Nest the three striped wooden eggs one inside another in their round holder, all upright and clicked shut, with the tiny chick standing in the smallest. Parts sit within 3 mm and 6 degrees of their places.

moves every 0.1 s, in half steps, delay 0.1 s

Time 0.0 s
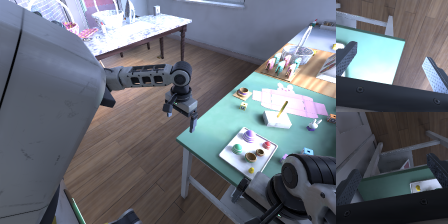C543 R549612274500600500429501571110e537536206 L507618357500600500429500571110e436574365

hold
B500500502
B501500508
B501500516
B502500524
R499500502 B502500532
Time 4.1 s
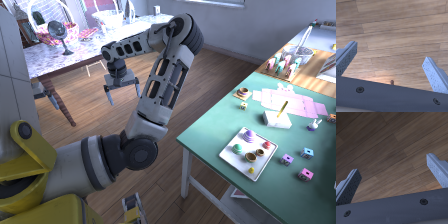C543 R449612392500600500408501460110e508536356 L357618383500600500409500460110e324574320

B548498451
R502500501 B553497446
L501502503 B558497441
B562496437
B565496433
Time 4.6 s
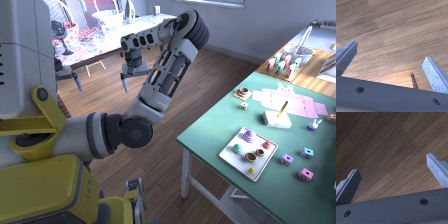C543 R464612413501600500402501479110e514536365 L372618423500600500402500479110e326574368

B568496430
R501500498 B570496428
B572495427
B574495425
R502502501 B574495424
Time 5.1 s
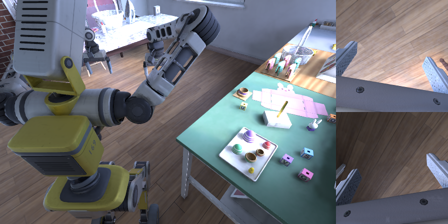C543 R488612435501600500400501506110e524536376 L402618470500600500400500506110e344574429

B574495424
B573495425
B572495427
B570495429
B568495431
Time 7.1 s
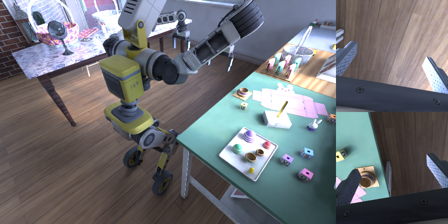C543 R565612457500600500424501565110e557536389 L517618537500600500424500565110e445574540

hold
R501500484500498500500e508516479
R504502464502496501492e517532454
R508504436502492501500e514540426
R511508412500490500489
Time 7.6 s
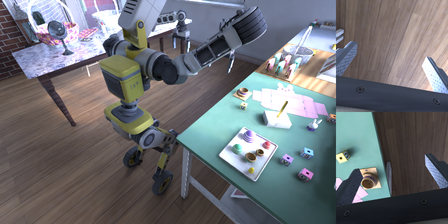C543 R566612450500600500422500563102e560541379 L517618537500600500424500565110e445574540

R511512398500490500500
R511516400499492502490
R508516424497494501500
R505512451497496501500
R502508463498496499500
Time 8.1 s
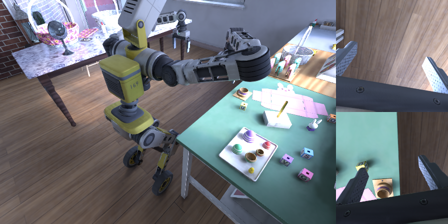C543 R568616429499600501418499558084e559559357 L517618537500600500424500565110e445574540

R504508464e503574469
R500508469497494501500e493534474
R503510466497494501489e455436478
R507512445498496499500e423400465
R509518423501496498500e416438454
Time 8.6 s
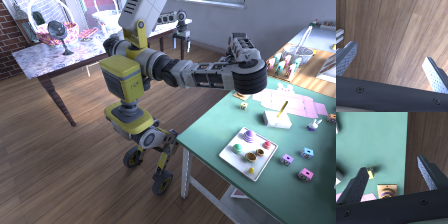C543 R569618418500600500416500554073e551557349 L517618537500600500424500565110e445574540

R512526410502492501489e418470450
R512530403499492502500
R511532398497492501490
R511536398498490499500
R512536399498490499491
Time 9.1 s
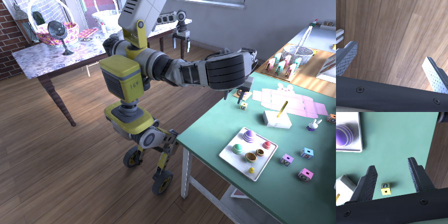C543 R572626392500600501412499548052e530551338 L517618537500600500424500565110e445574540

R512536399498490499500
R512536399500490500495
R512536399500492500500
R511534400498492499500
R511532405497490501500
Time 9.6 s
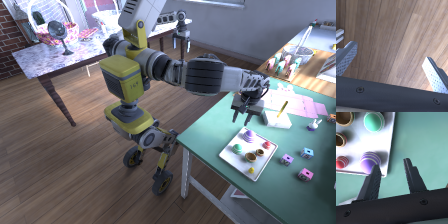C543 R575636366500600501408499540038e517552333 L517618537500600500424500565110e445574540

R509526423497490501500
R506518447498492499500
R502508471498496499497
R502502489
R501500498500500500500
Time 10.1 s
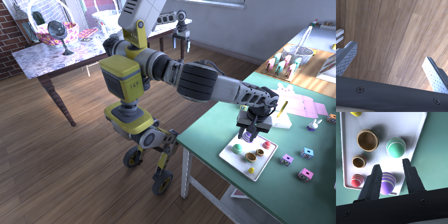C543 R576640353500600500406500535035e515554332 L517618537500600500424500565110e445574540

hold
R500500500
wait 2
R502502485500496500500
R504504467500490500496
R509514442500488500500
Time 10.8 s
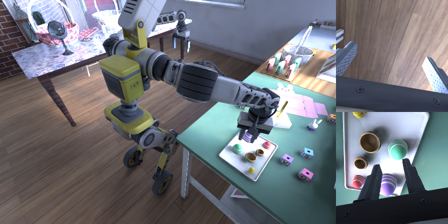C543 R577641350500600500405500532031e514555331 L517618537500600500424500565110e445574540

R512526422500486500500
R513534416500482500500
R511534419500482500500
R509522437498486499500
R507510459498490499500
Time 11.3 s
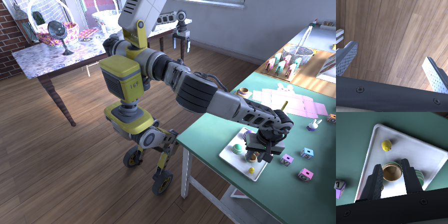C543 R579648330500600501402500518031e515562329 L517618537500600500424500565110e445574540

R502502482
hold
R500500500
hold
R501502498
R499512497500498500500
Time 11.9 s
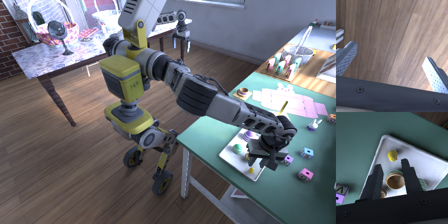C543 R580648327500600500401500516031e515562328 L517618537500600500424500565110e445574540

R497526498
R497534498
R498534499
R500528500
R500518500
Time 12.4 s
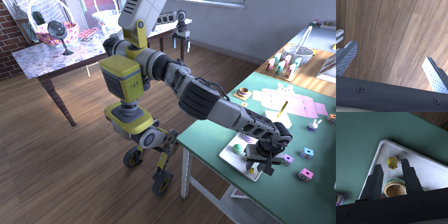C543 R579656327500600500401500515031e517565328 L517618537500600500424500565110e445574540

hold
hold
R499500502500500500478
hold
R500500500
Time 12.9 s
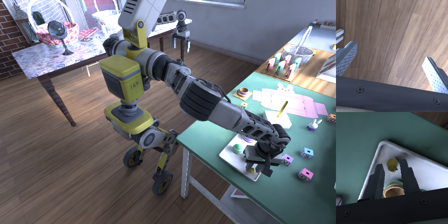C543 R579657327500600500401500515012e517566328 L517618537500600500424500565110e445574540

hold
R500498500
R502488501
R504474505
R514456519
R528444534
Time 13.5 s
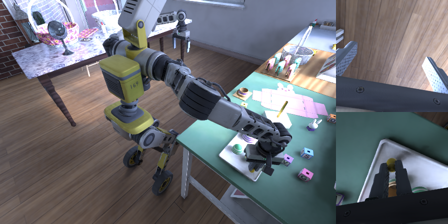C543 R580653328500600500401500515012e517564328 L517618537500600500424500565110e445574540

R543448551
R552460564
R554478565
R550492560
R538504545
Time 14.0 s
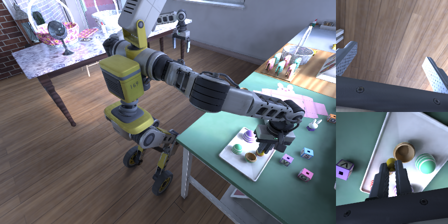C543 R592643342500600500401500515012e527563332 L517618537500600500424500565110e445574540

R522508528
R509504513
hold
R500500500
hold
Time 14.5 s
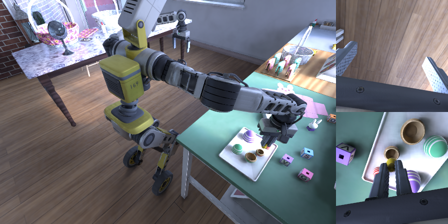C543 R596644348500600500401500515012e531564333 L517618537500600500424500565110e445574540

R500504500
R502520501
R502538501
R502548501
R501548498
R500538500
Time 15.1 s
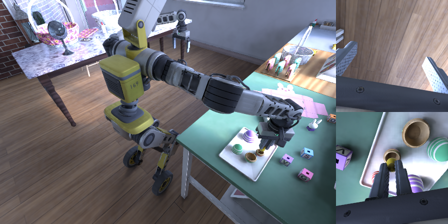C543 R596652348500600500401500515012e534566333 L517618537500600500424500565110e445574540

R500524500500500500512
R500510500
hold
hold
R500498500
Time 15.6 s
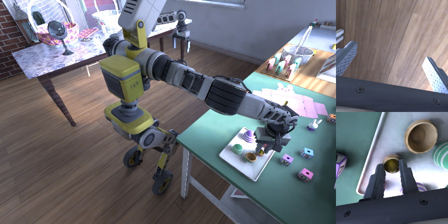C543 R596656348500600500401500515024e535567334 L517618537500600500424500565110e445574540

R502486501
R503472502500500500513
R514462511
R525460523500500500512
R543474537
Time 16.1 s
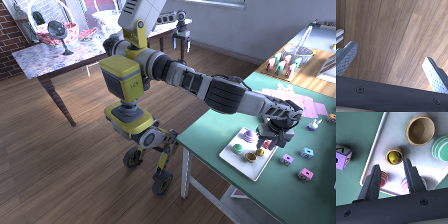C543 R599649350500600500401500515049e535566334 L517618537500600500424500565110e445574540

R550494544
R545504538
R530504524
R514502511
hold
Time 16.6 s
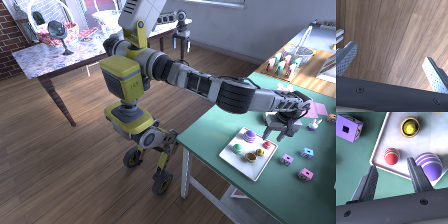C543 R609648358499600500401499515049e544571338 L517618537500600500424500565110e445574540

hold
hold
R498516499
R498534499500502500500
R500546500
R500546500
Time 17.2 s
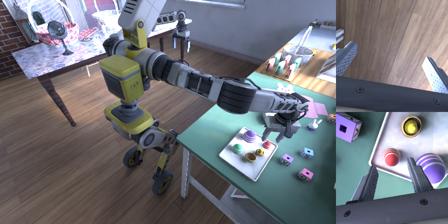C543 R609653358500600500401500516049e546572339 L517618537500600500424500565110e445574540

R500534500
R500520500
R499510502
hold
R500500500
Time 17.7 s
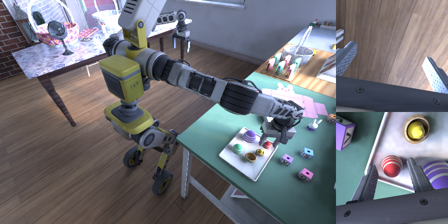C543 R609660358500600500401500516049e547573339 L517618537500600500424500565110e445574540

R500500500500500500460
R500500500500500500460
R500500500500500500460
hold
R500500500
